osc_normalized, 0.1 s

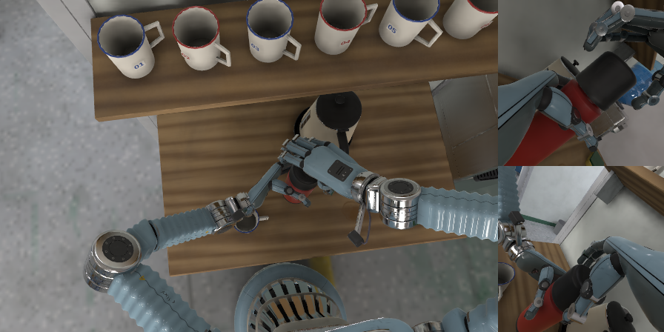R 459 -19 297, 0 1 -100, 74 67 1, 102, tips 16 30 126, 25 148 128, 7 148 127, -11 149 123, -28 152 106. L 450 -42 203, -47 -88 -3, -88 47 0, 63, tips 17 -39 129, 25 -119 128, 6 -119 128, -11 -124 123, -27 -150 108. Camera 302 127 1153, 22 -2 -98, -13 -99 0

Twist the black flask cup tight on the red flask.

[0.000, 0.000, 0.000, 0.000, 0.000, 0.000, -0.89, 0.000, 0.000, 0.000, 0.000, 0.000, 0.000, 0.000, 0.000, 0.000, 0.000, 0.000, 0.000, 0.000, 0.000, 0.000, 0.000, 0.000, 0.000, 0.000, 0.000, 0.000, 0.10, 0.000, 0.000, 0.000, 0.000, 0.000, 0.000, 0.000, 0.000, 0.000, 0.000, 0.000, 0.000, 0.000, 0.000, 0.000]
